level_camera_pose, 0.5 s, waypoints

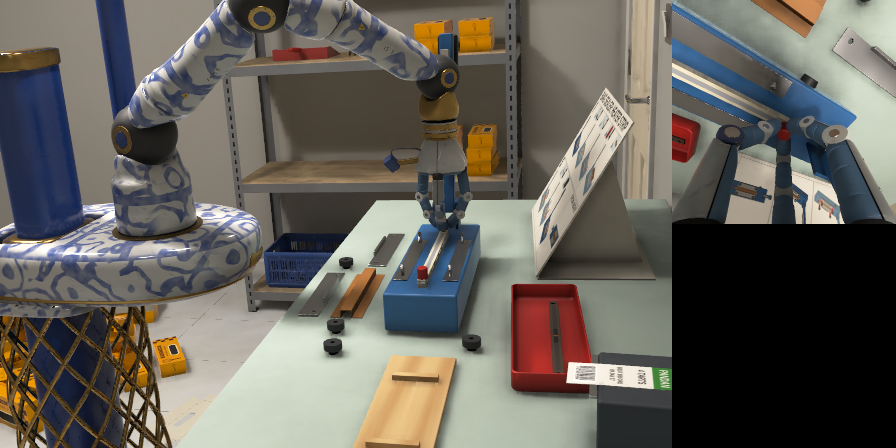R 159 401 1358, 0 100 0, 26 0 97, 9, tips 0 -12 146, 11 6 145, -12 6 146. Base. Camera 1367, -2 28 96, 100 7 0
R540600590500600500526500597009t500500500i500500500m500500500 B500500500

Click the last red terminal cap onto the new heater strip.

R540603590500600500526500597000t500517490i480489486m522488485 B500501500
